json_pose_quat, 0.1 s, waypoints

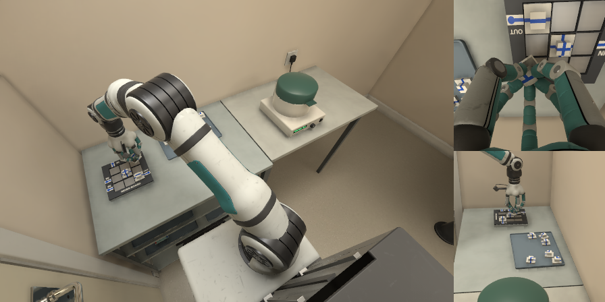R 639 261 94, 1 0 -100, 82 57 0, 18, tips 0 -19 147, 16 -5 146, 9 13 146, -9 14 146, -16 -5 146. Base. Camera 7 152 790, 52 -29 -80, -49 -87 0
{"arm": {"position": [0.639, 0.261, 0.094], "rotation": [0.005, 0.464, 0.886, 0.000], "gripper": 0.018, "thumb": [0.000, -0.019, 0.147], "index": [0.016, -0.005, 0.146], "middle": [0.009, 0.013, 0.146], "ring": [-0.009, 0.014, 0.146], "little": [-0.016, -0.005, 0.146]}, "base": [0.000, 0.000, 0.000]}

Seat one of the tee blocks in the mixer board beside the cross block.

{"arm": {"position": [0.619, 0.354, 0.081], "rotation": [0.002, 0.683, 0.730, 0.000], "gripper": 0.004, "thumb": [0.000, -0.004, 0.138], "index": [-0.004, 0.001, 0.134], "middle": [0.000, -0.003, 0.134], "ring": [-0.001, -0.003, 0.134], "little": [0.003, 0.001, 0.134]}}
